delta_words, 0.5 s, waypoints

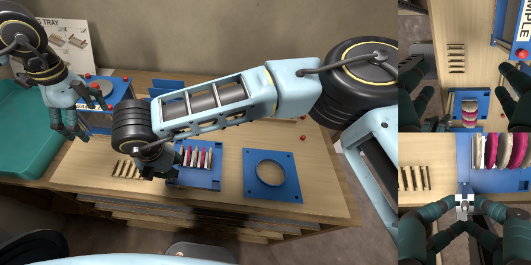R -93 440 201, 2 99 14, 99 0 -13, 15, tips 19 -15 130, 19 16 130, -19 5 126, -19 -5 126. L -281 352 293, 0 100 1, 13 -1 99, 86, tips 19 51 131, 19 -51 131, -19 -51 131, -19 51 131. Base. Head 7 54. Camera 1457, 0 81 59, 100 0 0

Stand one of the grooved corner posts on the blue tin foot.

R down 5 tipaway 0 close 8t500499500i500500501m500500499r500501500 L up 1 open 1t500500500i500500500m500499500r500501500 B500500500
